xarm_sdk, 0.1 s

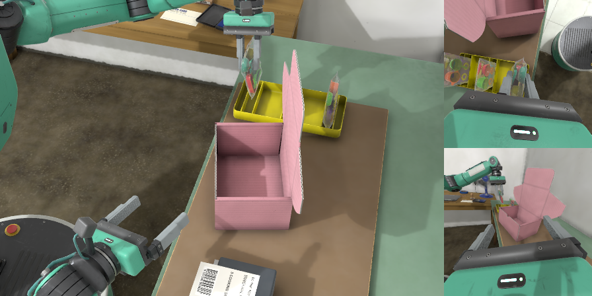R 547 -135 215, 44 90 -7, 86 -39 32, 110. L 634 364 161, 11 -42 -90, -99 7 -15, 25. Base. Camera 765 -696 1022, -12 67 -74, 98 19 1
right.set_servo_cartesian([546.7, -135.2, 214.7, 102.5, -70.7, 142.3])
right.set_gripper_position(850)
left.set_servo_cartesian([634.0, 364.3, 161.4, -170.6, -24.3, -97.7])
left.set_gripper_position(196)
base.move(0.0, 0.0, 0.0)

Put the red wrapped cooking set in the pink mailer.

right.set_servo_cartesian([546.7, -135.3, 214.8, 102.4, -70.7, 142.4])
left.set_servo_cartesian([640.5, 343.6, 200.1, -167.9, -24.1, -96.8])
left.set_gripper_position(115)
